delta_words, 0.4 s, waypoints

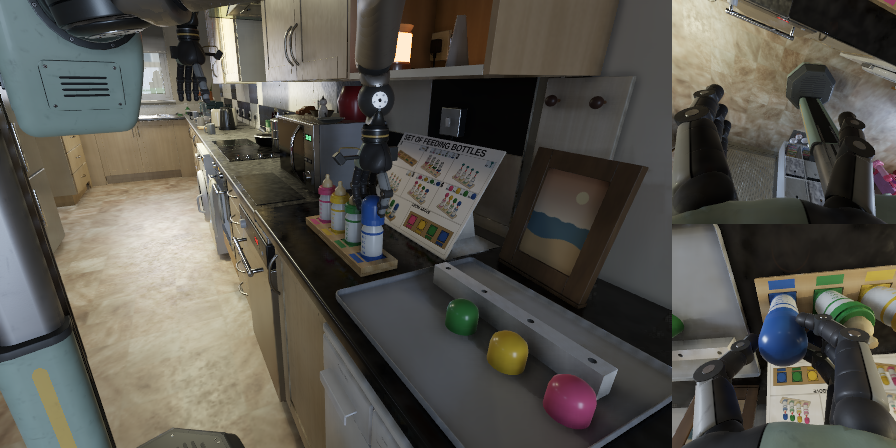R 86 262 779, 1 100 0, -41 0 91, 53, tips 0 -37 145, 23 22 146, 0 34 147, -23 23 146. L -411 31 1102, 0 100 1, 63 1 -77, 126, tips 0 76 145, 23 -74 147, 0 -74 147, -23 -74 147. Base. Camera 1331, 0 37 93, 100 0 0

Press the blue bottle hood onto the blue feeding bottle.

R right 0 open 16t500492500i500522500m500508500r500522500 L right 0 tipaway 0 B500500500
